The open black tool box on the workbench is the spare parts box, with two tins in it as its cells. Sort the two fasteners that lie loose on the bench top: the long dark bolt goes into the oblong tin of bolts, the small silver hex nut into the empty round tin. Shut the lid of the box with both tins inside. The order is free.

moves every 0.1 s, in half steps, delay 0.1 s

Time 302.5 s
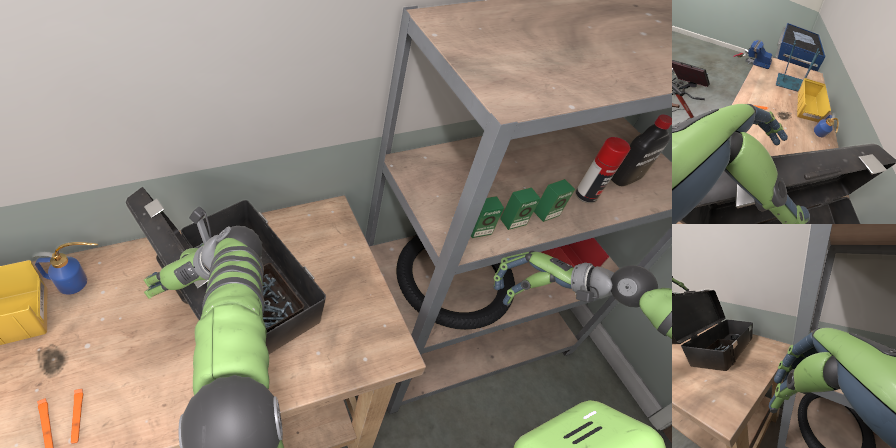C550 R608728403449586498456476586021t515523647i523559643m506559643e697680302 L435716405476572565577473558096t515515643i523404644m506404644e483633296

L519528513494502510500
L533508521487500519500
L547492532481500527500e566524559
L558484540475500535500
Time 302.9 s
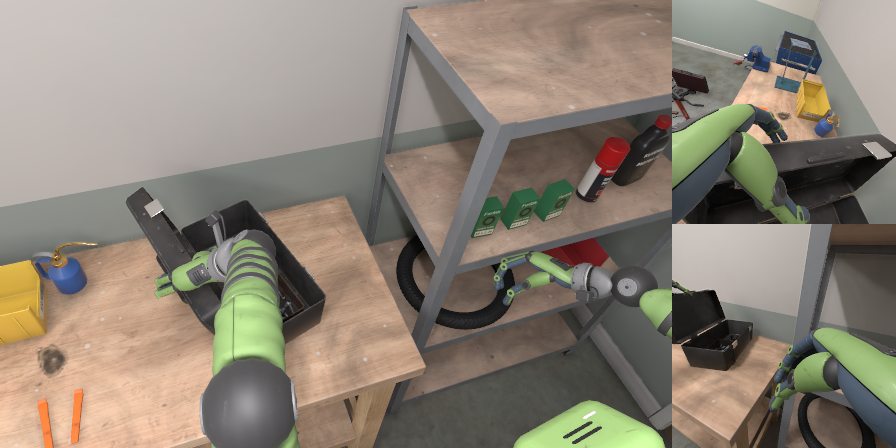C550 R608728403449586498456476586021t515523647i523559643m506559643e697680302 L439720409469573560580485559097t515515643i523403644m506403644e490636305

L564484543474500537500
L566490545472500539500i500502500
L568496547474500537500
L568502547474500537500
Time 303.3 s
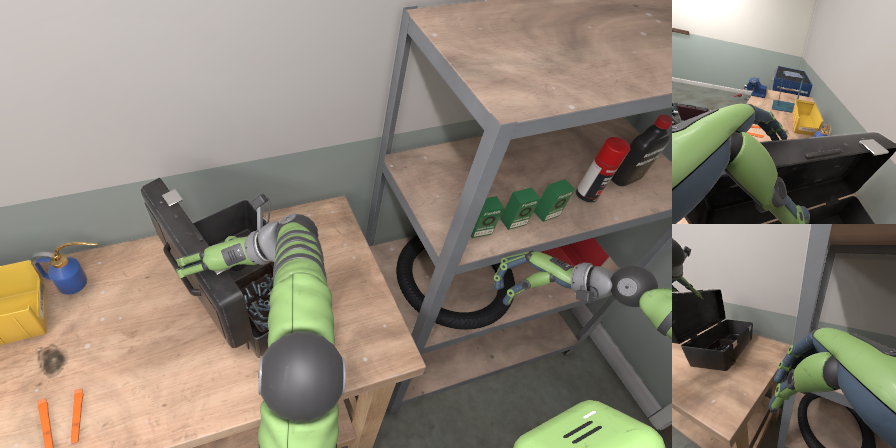C550 R608728403449586498456476586021t515523647i523559643m506559643e697680302 L448718415455574549580510559097t515515643i523403644m506403644e500641314

L568506547474500537500
L568514545472500539500i500502500
L566520545472502539500
L566528545472502537500e577592565
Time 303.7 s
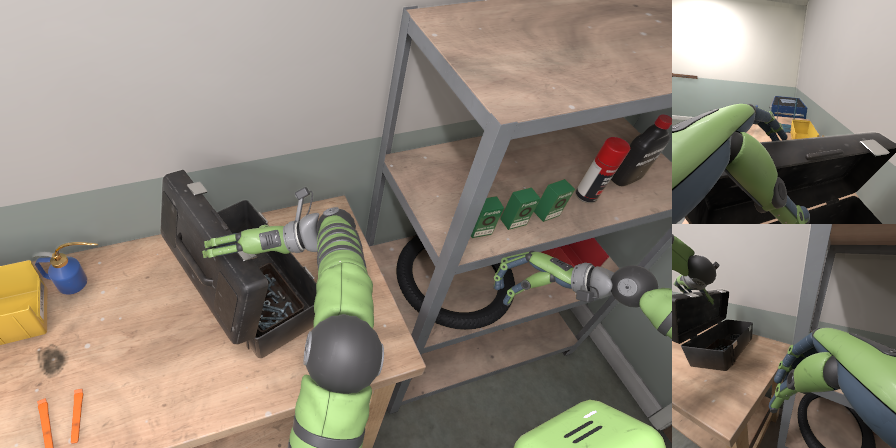C550 R608728403449586498456476586021t515523647i523559643m506559643e697680302 L461720424437568536574540554096t515515643i523404644m506404644e517656330

L564532545474502537500i499502500
L562538543474502537500i499500500
L560544540472504537500i500499500
L556548538472504537500
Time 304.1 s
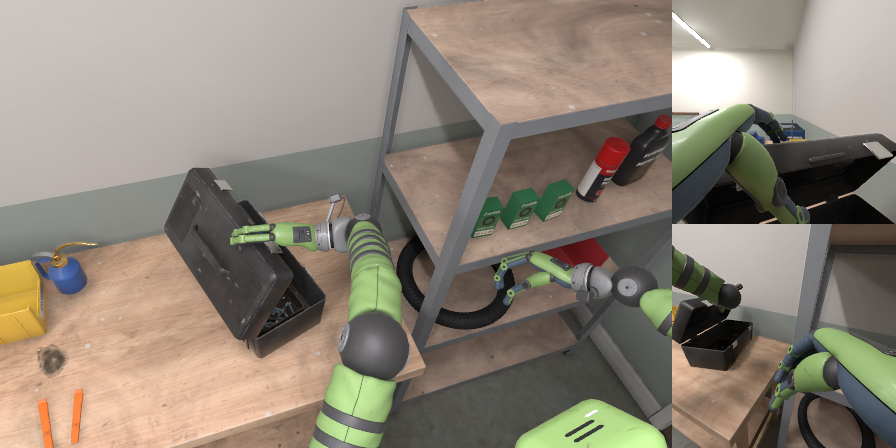C550 R608728403449586498456476586021t515523647i523559643m506559643e697680302 L471726432423558526563564544096t515515643i523404644m506404644e528674340

L553554536473502535500
L549558534473502535500
L547562532473502535500t500498501
L543564528473502535500
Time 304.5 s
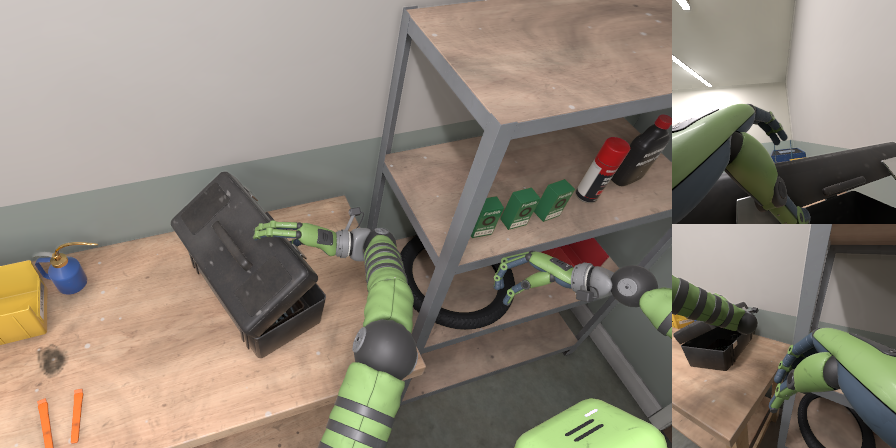C550 R608728403449586498456476586021t515523647i523559643m506559643e697680302 L479734438413546518550580533098t515516642i523404644m506404644e533689346

L537566524475502535500t499497501
L529560519477502531500
L523554515481502527500
L520542511483502523500
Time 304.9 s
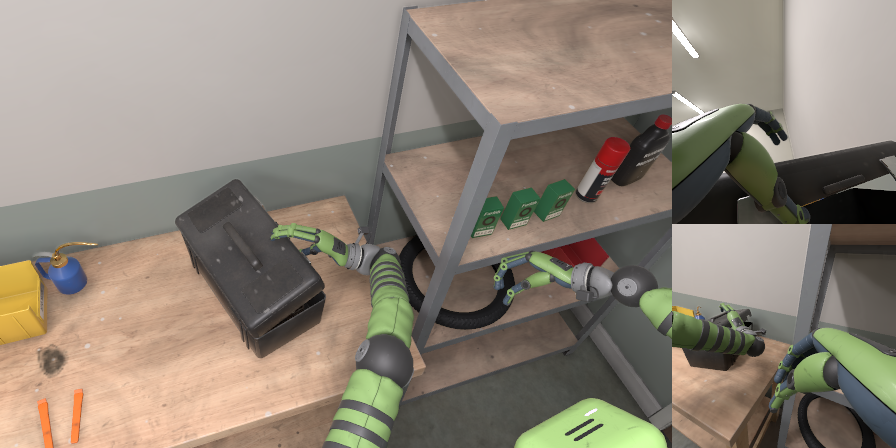C550 R608728403449586498456476586021t515523647i523559643m506559643e697680302 L485745442406530513532593518097t515515643i523404644m506404644e536711351

L518536511485500517500
L521522513490502510500t500497500
L523512519494502500500
L527504521498502494500
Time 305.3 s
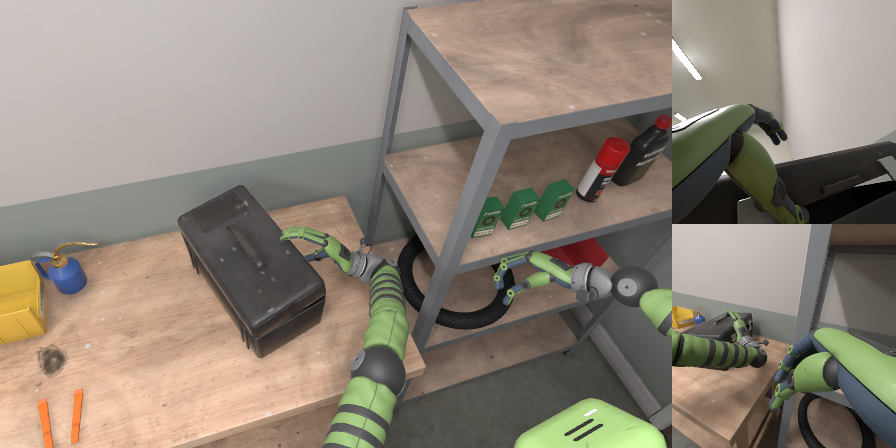C550 R608728403449586498456476586021t515523647i523559643m506559643e697680302 L489751445403522511523597510096t514515643i523404644m506404644e535727353

L527502521498502492500
L521498515498502488500
L514496509497502484500t501500500
L504492502493502474500t500502500
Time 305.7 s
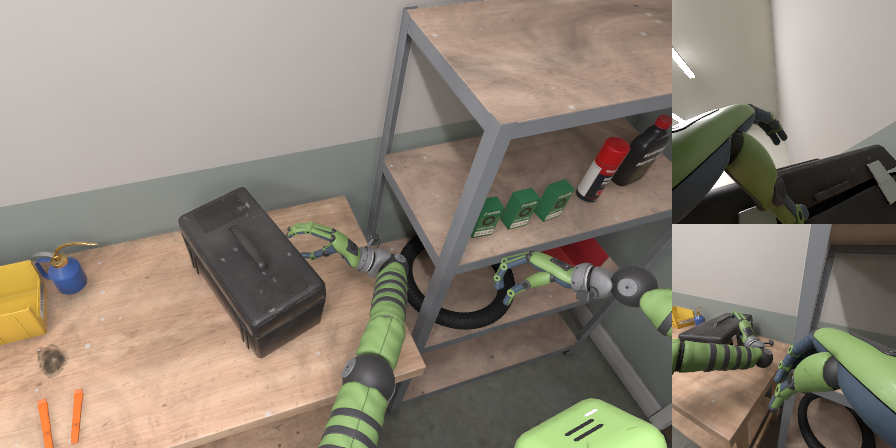C550 R608728403449586498456476586021t515523647i523559643m506559643e697680302 L493751449405529512530595508094t515513643i523404644m506404644e531736353

L500490500491502466500
L496488496490504460500t500501500
L496490496490504456500e514396493
L494488494488504455500e502398492
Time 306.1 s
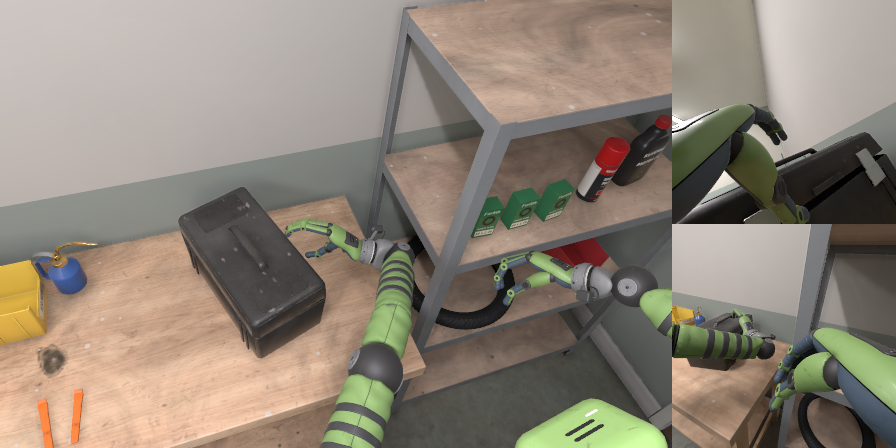C550 R608728403448586498456476586021t515523647i523559643m506559643e697680302 L494751449412546511547588503096t515515643i523404644m506404644e533724353

L496490496488502453500e490414490
L494490496488502453500
L494490498488502455500
L492492498490504458500
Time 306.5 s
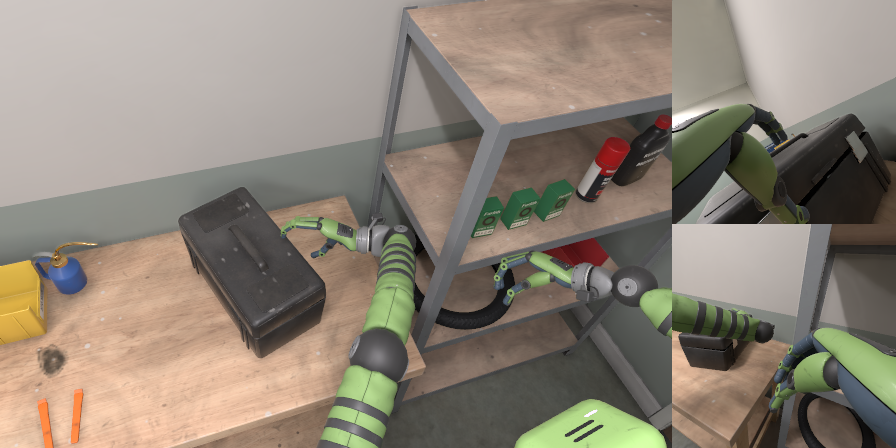C550 R608728403449586498456476586021t515523647i523559643m506559643e697680302 L494751449431572508572570496096t515515643i523404644m506404644e531704352

L494494496490504462500
L494498496493502470500
L498504496495502480500
L498514496
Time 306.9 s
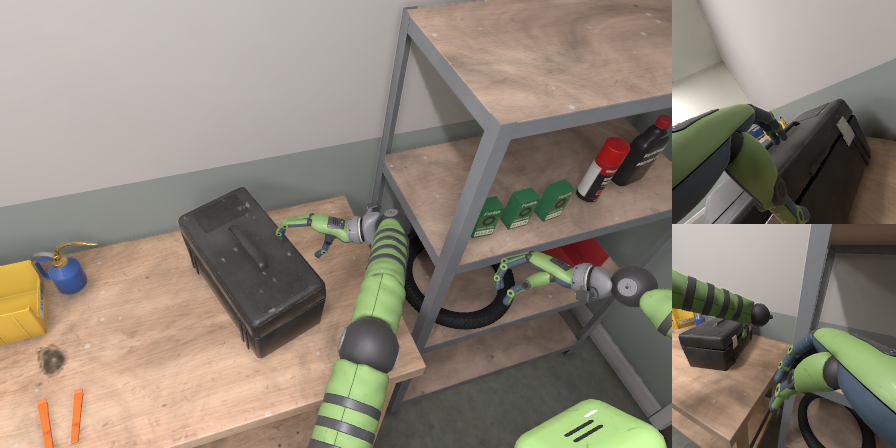C550 R608728403449586498456476586021t515523647i523559643m506559643e697680302 L494752449446584505584554492096t515515643i523404644m506404644e526696351

L498520496
L498526496
L498526496
L498526496
